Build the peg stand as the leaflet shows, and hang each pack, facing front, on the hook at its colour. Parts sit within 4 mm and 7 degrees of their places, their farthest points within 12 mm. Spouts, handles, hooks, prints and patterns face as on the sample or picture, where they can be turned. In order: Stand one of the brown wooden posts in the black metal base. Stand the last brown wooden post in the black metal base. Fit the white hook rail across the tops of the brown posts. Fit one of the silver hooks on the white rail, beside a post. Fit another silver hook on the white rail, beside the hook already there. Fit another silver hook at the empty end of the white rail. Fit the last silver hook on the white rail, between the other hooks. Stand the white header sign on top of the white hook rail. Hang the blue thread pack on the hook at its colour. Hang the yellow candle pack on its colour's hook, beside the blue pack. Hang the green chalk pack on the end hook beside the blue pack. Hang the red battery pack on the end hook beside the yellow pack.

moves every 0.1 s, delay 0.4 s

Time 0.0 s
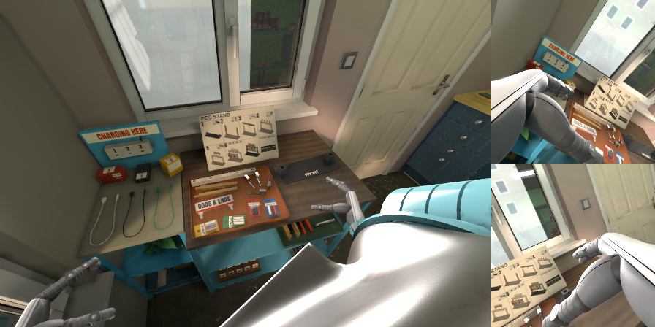C544 R566629348431534564558475577096t515488623i521606624m504606625e595589236 L430608276571529564568495427096t515512623i521394624m504394625e430601157 E462544

hold
B501499498
B504496491
B507492482
B511487472
B514483464
B517479456
B520475448
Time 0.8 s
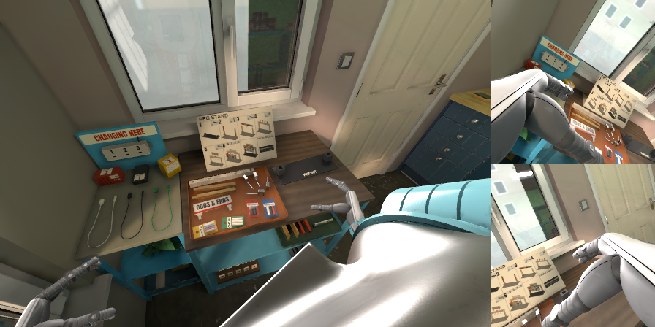C544 R566629348431534564558474577096t515488623i521606624m504606625e595589237 L430608276571528564568495427096t515512623i521394624m504394625e430601157 E462544

B522472441
B524469435
B526466430
B527464426
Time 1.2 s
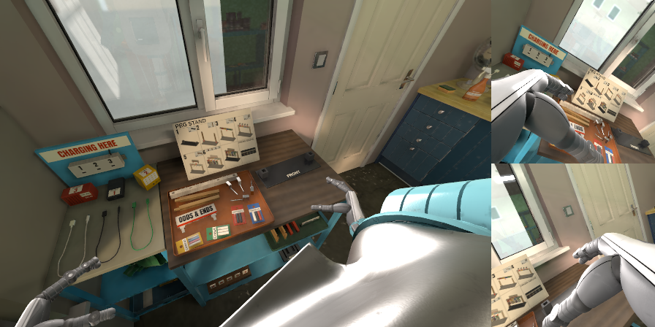C544 R566629348431534564558474577096t515488623i521606624m504606625e595589237 L430608276572528564568495426096t515512623i521394624m504394625e431601154 E462544

B528463422
B529462420
B530461419
B530460419
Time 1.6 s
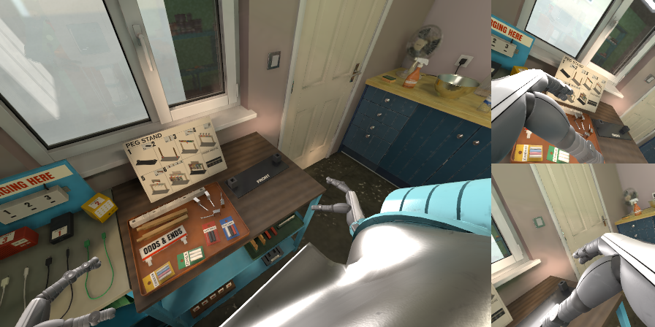C544 R566629348431534564558475577096t515488623i521606624m504606625e595589237 L430608276572528564568495426096t515512623i521394624m504394625e432601153 E462544

B529461419
B528462421
B528464425
B527466429
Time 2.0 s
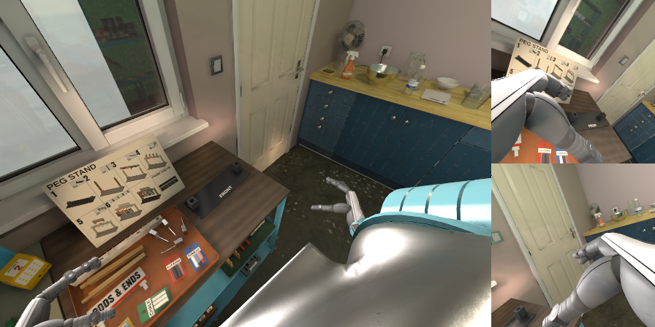C544 R566629348431534564558475577096t515488623i521606624m504606625e595589237 L430608276572528564568495426096t515512623i521394624m504394625e432601152 E462544

B525468433
B522471439
B520474446
B518478453
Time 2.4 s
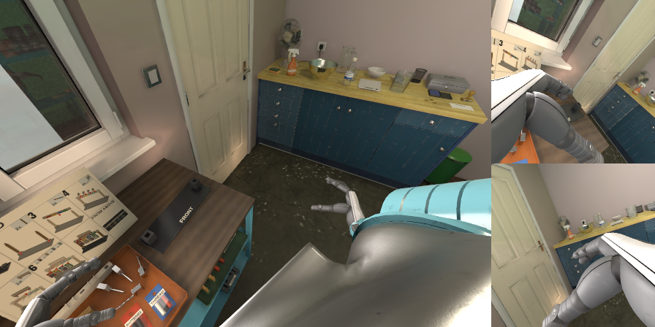C544 R566629348431534563558475577096t515488623i521606624m504606625e595589237 L430608276572529564568495426096t515512623i521394624m504394625e431601153 E462544

B515482460
B512486469
B508490478
B505494487
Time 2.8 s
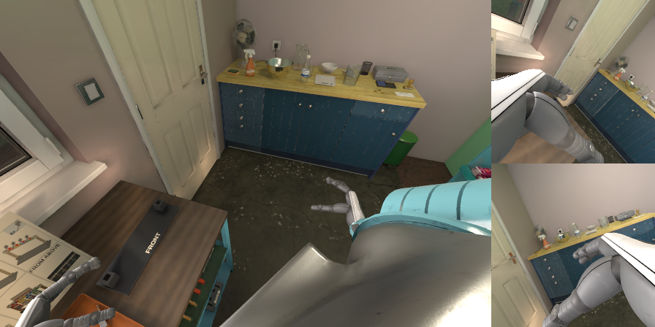C544 R566629348431534563558475577096t515488623i521606624m504606625e595589236 L430608276572529564568495426096t515512623i521394624m504394625e431601154 E462544

hold
hold
B500500500
R500502500 L500502500
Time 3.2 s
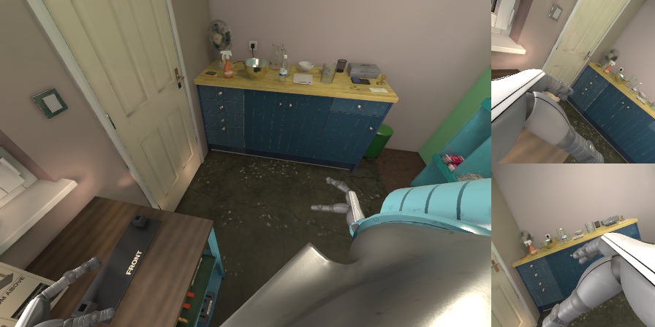C544 R566629348431534563558475577096t515488623i521606624m504606625e595589236 L430608276572529564568495426096t515512623i521394624m504394625e430601157 E462544

R501508501e501506501 L501507501e495504499
R500514500e501513501 L500514501e492510498
R499520499e501518501 L499520500e492516498
R499524500e501520502 L499525499e493517498
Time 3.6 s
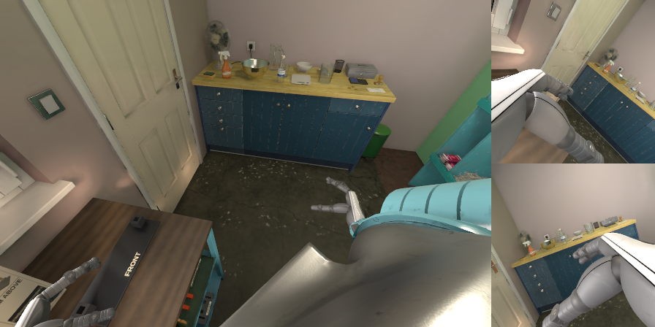C544 R566629348431534564558475577096t515488623i521606624m504606625e596589237 L430608276571529564568495426096t515512623i521394624m504394625e430601157 E462544

R500527500e500521503 L501527500e494518498
R500525500e500521503 L501526500e494518499
R500523500e500520501 L500523500e495519499
R500522500e500520501 L499521500e496519499
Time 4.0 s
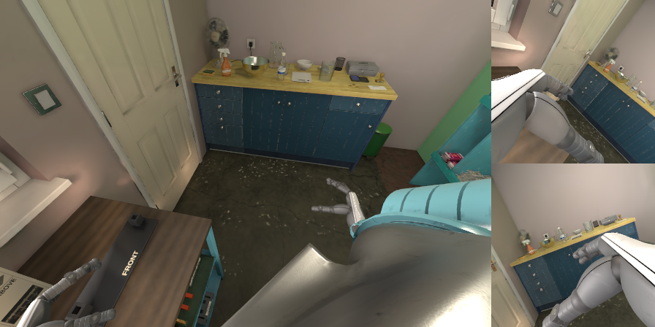C544 R566630347431534564558474577096t515488623i521606624m504606625e596588236 L430609275571529564568495427096t515512623i521394624m504394625e428600156 E462544

R501522500e500519501 L500521500e496519500
R501522500e500519501 L500522500e496519499
R500521500e500519501 L500522500e496519499
R500522500e499519501 L500522500e495519499
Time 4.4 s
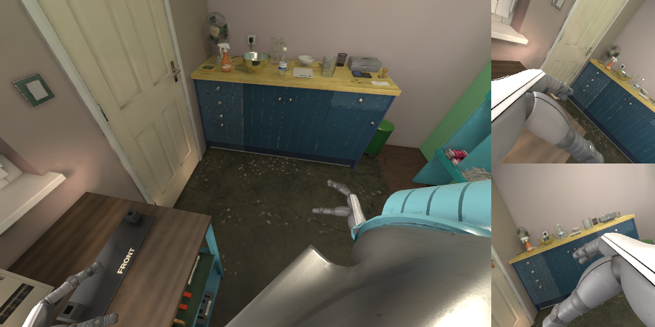C544 R567631346431534564558475577096t515488623i521606624m504606625e597587236 L431610274571529564568495427096t515512623i521394624m504394625e426597154 E462544

R500523500e499519502 L500523500e495518500
R500521500e500518502 L500521500e496518500
R500519500e500517501 L500520500e496518500
R500520500e500518501 L500520500e495518499
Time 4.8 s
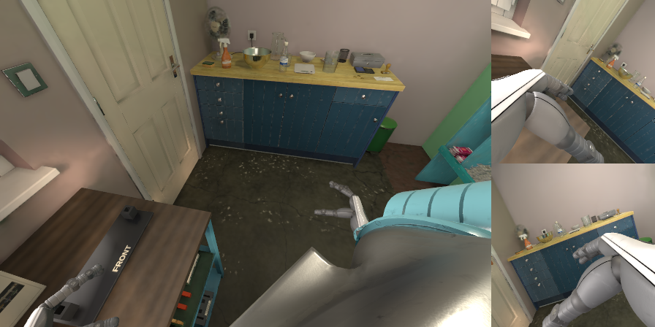C544 R568631345431534564558475577096t515488623i521606624m504606625e598587236 L432610273571529564568495426096t515512623i521394624m504394625e426597153 E462544

R500519500e499518501 L500518500e495518499
R500514501e500514500 L500513500e496516499
R500506500 Le496508499
hold
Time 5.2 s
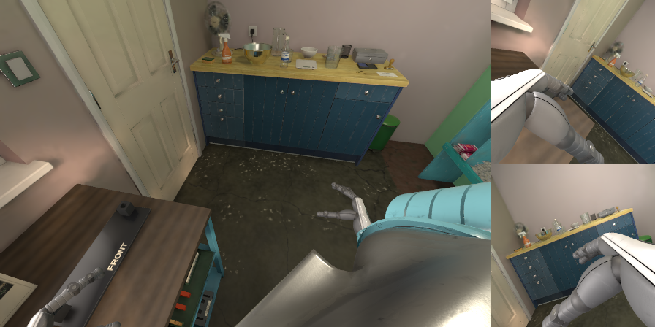C544 R570631343431534564558475577096t515488623i521606624m504606625e599584235 L434610271571529564568495427096t515512623i521394624m504394625e425594151 E462544

hold
L500502500
hold
L500501500
